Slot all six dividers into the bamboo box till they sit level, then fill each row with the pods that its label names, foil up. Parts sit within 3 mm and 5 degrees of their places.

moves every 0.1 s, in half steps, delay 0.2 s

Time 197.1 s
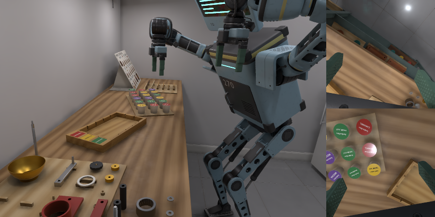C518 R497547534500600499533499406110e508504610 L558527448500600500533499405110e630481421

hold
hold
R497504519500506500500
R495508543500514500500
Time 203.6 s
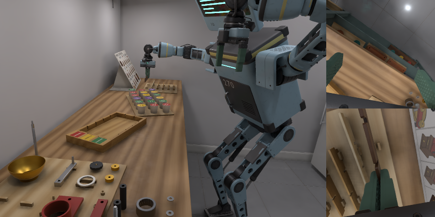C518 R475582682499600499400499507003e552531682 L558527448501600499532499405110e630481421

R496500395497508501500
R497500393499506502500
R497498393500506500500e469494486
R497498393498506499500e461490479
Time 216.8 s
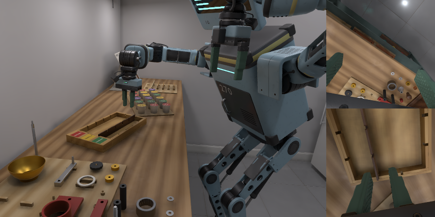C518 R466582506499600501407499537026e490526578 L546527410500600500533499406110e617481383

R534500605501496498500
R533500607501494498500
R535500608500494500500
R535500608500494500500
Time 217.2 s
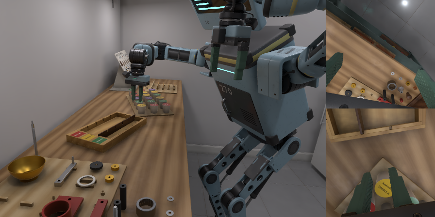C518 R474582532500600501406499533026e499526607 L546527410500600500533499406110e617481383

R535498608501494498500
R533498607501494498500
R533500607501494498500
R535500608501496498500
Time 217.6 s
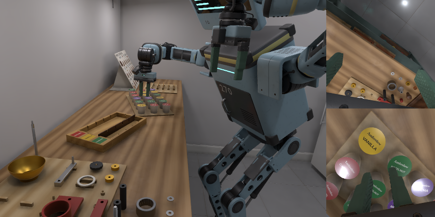C518 R482582555499600500404499528026e514528628 L546527410500600500533499406110e617481383

R536498606501496498500
R536498606501494498500
R535500608503494499500
R536500606502496501500
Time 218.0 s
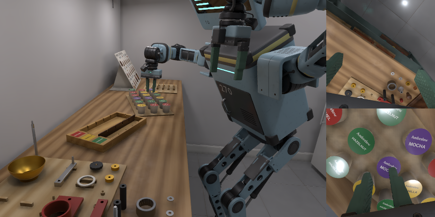C518 R489581578500600500403500524026e535531643 L546527410500600500533499406110e617481383

R536498606500496500500e608516536
R536498606501494498500e603522524 Le499502502
R536498606501494498500e596518516
R536498606501496498500e593512509
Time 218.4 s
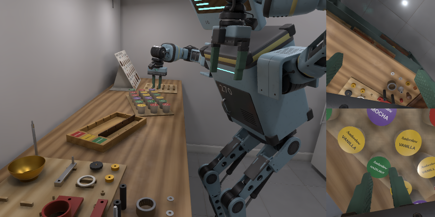C518 R496581598499600500402499521026e553533650 L546527410500600500533499406110e617481384

R536498606501496498500e585510503
R536498606500494500500e576510498
R536498606500494500500e569508494
R537500604501494498500e563490493
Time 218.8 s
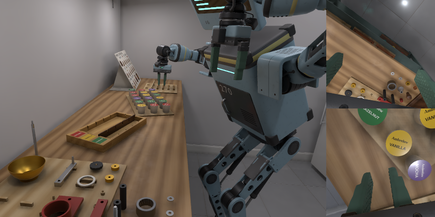C518 R505581624499600499401499517026e578537652 L546527410500600499533499406110e617481384

R535500603501494498500e554480493
R534498605500494500500e545488493
R536496606500496500500e533498493
R537498604501496498500e521498495
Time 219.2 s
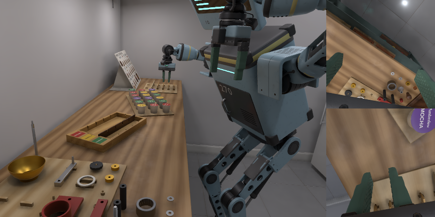C518 R511581645499600499401500513026e588535651 L546527410501600499533499406110e617481384

R537500604501494498500e514500496
R535498603500494500500e511498497
R534498601500494500500e503496499
R529498593e492494502
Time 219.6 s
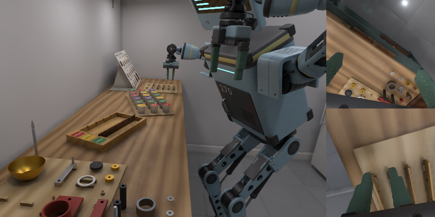C518 R520581671500600499400500508026e593535650 L546527410501600500533499406110e617482384

R525500580500496500500e486494504
R519500561502496501500e489494503
R512500541e489500503
R505500521e492500502
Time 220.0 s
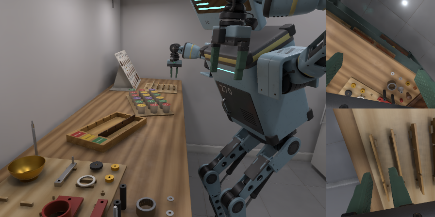C518 R527580690499600498400499505026e591533650 L546527410500600499533499406110e617480384

hold
hold
R499524497
R499548497
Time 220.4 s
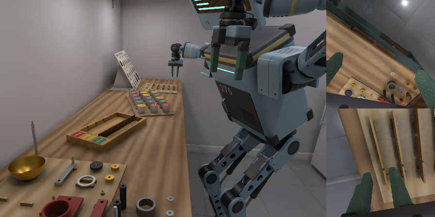C518 R528581694499600499400499504026e590533650 L546527410500600499533499406110e617481384

R500560500497500501500e501522498 Le500500500
R500562500e501528498
R498556499
R499546497
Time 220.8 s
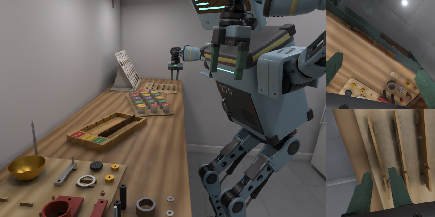C518 R528591694499600498400499505026e591537650 L546527410500600499533499406110e617481384

R501534498
R500524500
R500512500
hold
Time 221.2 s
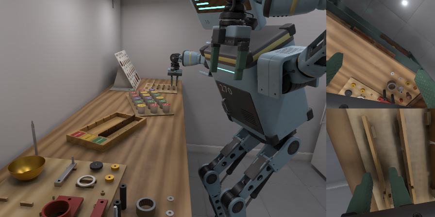C518 R527600693499600498400499505026e590539650 L546527410500600499533499406110e617481384

hold
R500498500500498500474
hold
hold
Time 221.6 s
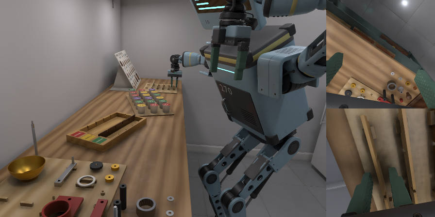C518 R527601693498600498400498504026e591539650 L546527410500600499533499406110e617481384

hold
hold
hold
R500486500
R500468500
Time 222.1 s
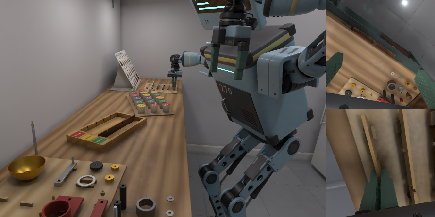C518 R527601693498600498400499504003e590539650 L546527410500600499533499406110e617481384

R500452500e503490499
R498444499e500490500
R498438499e500486500
R500436500
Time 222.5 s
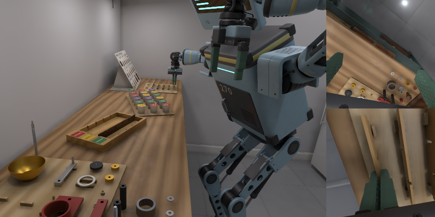C518 R527593693498600498400498504003e591537650 L546527410501600499533499406110e617481384

R500444500
R501460498
R500478500500502500500
hold
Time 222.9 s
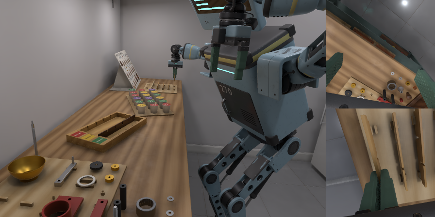C518 R527580693498600498400498503003e591533650 L546527410500600499533499406110e617481384

hold
hold
B500501501
B502506503
B503512505
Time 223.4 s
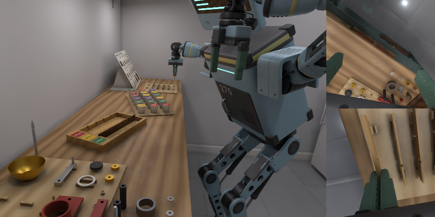C518 R527579693498600498400499504003e590532650 L546527410501600499533499406110e617481384

B505518508
B506524510
B507528512
B508532514
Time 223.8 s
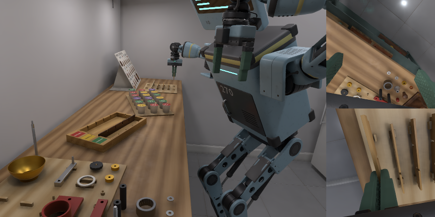C518 R524579686498600498400498502003e588532642 L548527403501600499535499406110e621481376

B509534516
B509535516
B509534515
B509533515
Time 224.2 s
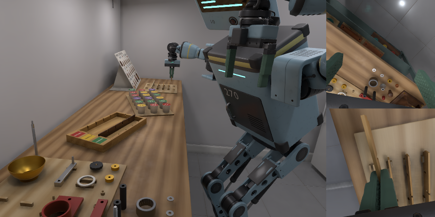C518 R518579667499600498400498498003e583532626 L555527386501600499539499408110e629481362

B508531514
B507527512
R500500500 B506522510
B504517508
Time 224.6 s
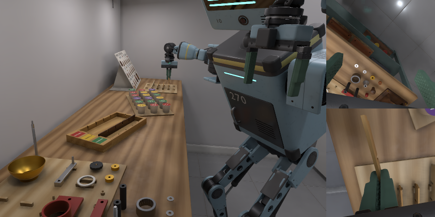C518 R513579650499600498400499494003e581532614 L561527370501600500543499410110e635481351

B503512505
hold
hold
hold
